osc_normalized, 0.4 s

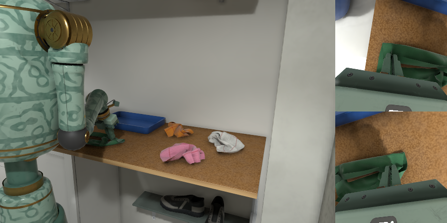R 386 -89 36, 41 1 -91, 1 -100 -1, 6. L 390 95 25, 43 0 -90, 0 -100 0, 6. Base. Camera -486 -799 440, 87 42 -25, 43 -90 1

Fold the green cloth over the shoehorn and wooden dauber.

[0.001, 0.001, -0.002, 0.000, 0.000, 0.000, 0.54, -0.001, 0.000, 0.000, 0.000, 0.000, 0.000, 0.53, 0.000, 0.000, 0.000]
